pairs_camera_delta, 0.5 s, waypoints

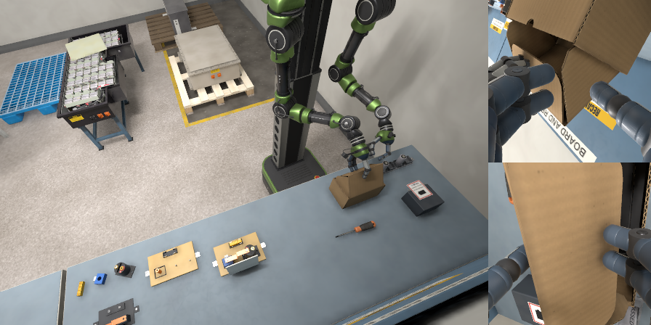R 543 44 1155, 21 84 50, -28 -44 85, 54, tips 0 -36 146, 12 35 147, -12 34 147. L 675 -37 1249, -54 82 -19, 84 54 -2, 28, tips 0 25 145, 12 -20 147, -12 -20 147. Base. Camera 1196, -7 -57 -82

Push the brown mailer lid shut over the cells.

R: position x=+0 y=+14 z=+32 rotation rx=-0.1 ry=+0.1 rz=+0.0 grip=-1 thumb thumb_x=+0 thumb_y=+1 thumb_z=+0 index index_x=+0 index_y=+0 index_z=+0 middle middle_x=+0 middle_y=+1 middle_z=+0 | L: position x=+15 y=-9 z=-1 rotation rx=+0.0 ry=+0.1 rz=+0.0 grip=-3 thumb thumb_x=+0 thumb_y=-4 thumb_z=+0 index index_x=+0 index_y=+0 index_z=+0 middle middle_x=+0 middle_y=-1 middle_z=+0 | base forward=+0 left=+0 turn_left=+0.0
